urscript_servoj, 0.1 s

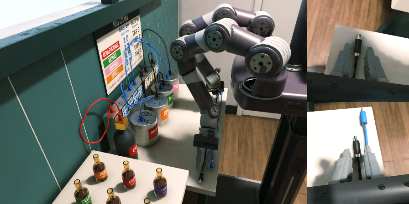R joints -5 75 26 114 -113 46 37, 214 -324 43, -11 -67 -73, -99 0 16, 25. L joints -22 73 31 112 -111 41 56, 219 273 41, 0 66 -75, 100 0 1, 28. Torso joints 810. Base. Camera 170 891 740, 30 -79 -54, -95 -31 -7
servoj([-0.0804, 1.3111, 0.4486, 1.9818, -1.9672, 0.7964, 0.6402]) # right
rq_move(187) # right
servoj([-0.3864, 1.2712, 0.5376, 1.9514, -1.9343, 0.7189, 0.9691]) # left
rq_move(178) # left
set_torso([0.810])
set_base([0.000, 0.000, 0.0000])

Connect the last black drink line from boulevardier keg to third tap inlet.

servoj([0.0096, 1.3488, 0.4582, 1.9375, -2.0252, 0.8466, 0.6147]) # right
servoj([-0.3081, 1.3122, 0.5592, 1.9042, -1.9941, 0.7762, 0.9685]) # left
